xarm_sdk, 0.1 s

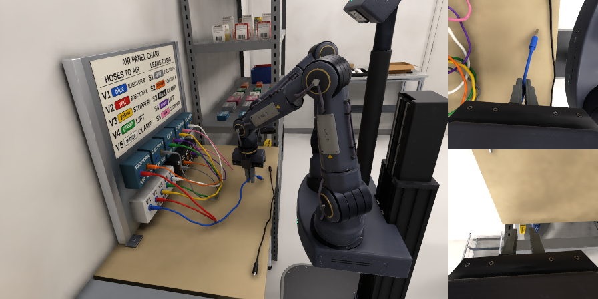R 343 -287 956, 6 -61 -79, 100 9 0, 23. L 352 18 917, -2 -12 -99, -99 11 1, 5. Base. Camera 212 873 1441, 24 -88 -42, -97 -23 -7
right.set_servo_cartesian([343.4, -286.9, 956.0, -180.0, 37.7, 95.4])
right.set_gripper_position(180)
left.set_servo_cartesian([351.8, 18.3, 917.5, 179.7, -6.9, -96.2])
left.set_gripper_position(36)
base.move(0.0, 0.0, 0.0)

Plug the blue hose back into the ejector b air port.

right.set_servo_cartesian([343.4, -287.0, 955.7, -179.9, 37.7, 95.4])
left.set_servo_cartesian([357.0, 10.4, 891.9, 179.8, -5.0, -94.2])
left.set_gripper_position(1)
base.move(-0.2, 0.0, 0.0)
